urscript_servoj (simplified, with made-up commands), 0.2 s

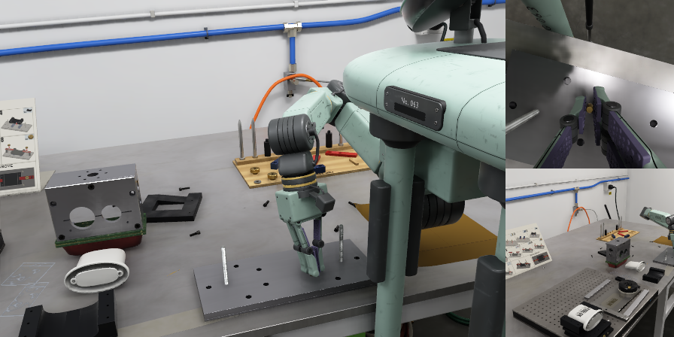R joints 1 108 -63 143 -47 81 -48, 217 231 44, -25 -6 -97, -25 97 0, 9. Torso joints 614. Base. Camera -477 496 516, 91 -21 -35, -25 -97 -6
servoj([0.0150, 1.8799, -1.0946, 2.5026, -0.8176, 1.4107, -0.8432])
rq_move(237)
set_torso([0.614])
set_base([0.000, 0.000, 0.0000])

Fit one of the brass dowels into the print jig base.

rq_move(204)
set_base([0.000, 0.000, -0.0006])
